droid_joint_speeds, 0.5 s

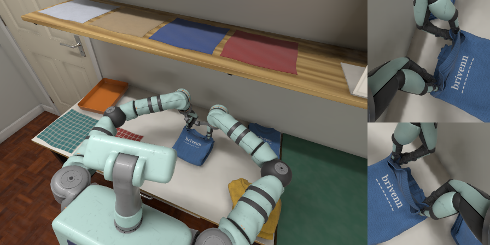R joints 104 51 -73 90 107 -93 81, 600 -87 922, -23 -4 -97, 95 19 -24, 1, tips 12 29 106, 18 42 106, 4 43 105. L joints 99 37 -60 76 106 -96 53, 618 27 922, -20 14 -97, -79 56 24, 0, tips 14 -32 105, 18 -44 106, 4 -43 105. Torso joints 145. Base. Camera 7 -157 1641, 64 22 -74, 38 -92 5

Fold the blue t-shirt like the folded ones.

[0.04, -0.01, 0.02, -0.08, 0.06, -0.04, -0.05, 1.00, 0.000, 0.000, 0.000, 0.000, 0.000, 0.000, 0.000, 0.000, 0.000, 0.05, -0.03, 0.02, -0.10, 0.04, -0.04, -0.04, 1.00, 0.000, 0.000, 0.000, 0.000, 0.000, 0.000, 0.000, 0.000, 0.000, 0.000, 0.000, 0.000, 0.000]
